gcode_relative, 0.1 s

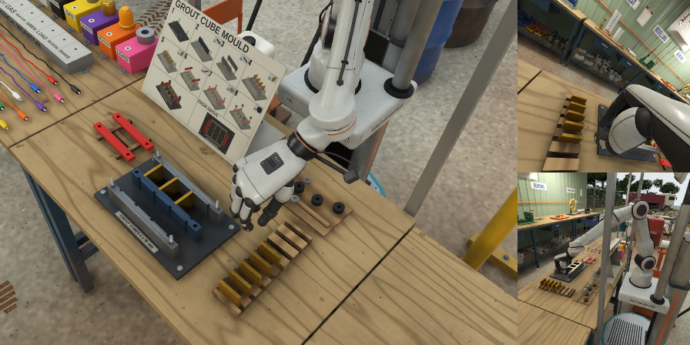R 614 212 126, 9 -5 -99, 95 -31 10, 2, tips 22 50 176, 22 83 178, 9 62 105, -14 57 94, -30 55 84. Base. Camera 1090 584 1011, -50 -40 -77, -69 72 7

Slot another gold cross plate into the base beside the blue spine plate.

G91 G1 X-2.5 Y12.4 Z-9.1 A-0.2 B-0.1 C4.9 S2.0
